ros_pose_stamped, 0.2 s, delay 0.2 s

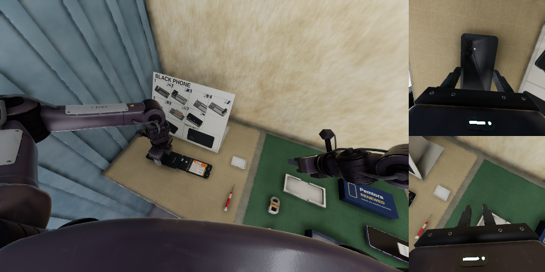R 404 -316 1007, 48 13 -87, 25 -97 0, 25. L 439 228 896, 4 12 -99, 96 -28 0, 76. Base. Head 5 54. Camera 128 6 1512, 58 5 -81, 9 -100 0
right_pose: {position: {x: 0.4040, y: -0.3161, z: 1.0071}, orientation: {x: -0.958, y: -0.123, z: -0.257, w: 0.035}}
right_gripper: {position: 0.0255}
left_pose: {position: {x: 0.4393, y: 0.2276, z: 0.8957}, orientation: {x: -0.799, y: -0.597, z: -0.053, w: 0.038}}
left_gripper: {position: 0.0758}
base: {forward: 0.0000, left: 0.0000, turn_left: 0.000}
head: {pan: 0.089, tilt: 0.942}

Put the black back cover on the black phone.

right_pose: {position: {x: 0.4039, y: -0.3160, z: 1.0073}, orientation: {x: -0.958, y: -0.123, z: -0.257, w: 0.035}}
left_pose: {position: {x: 0.3864, y: 0.1545, z: 0.8929}, orientation: {x: -0.796, y: -0.601, z: -0.052, w: 0.039}}
left_gripper: {position: 0.0698}
base: {forward: 0.0000, left: 0.0001, turn_left: 0.000}
head: {pan: 0.091, tilt: 0.943}
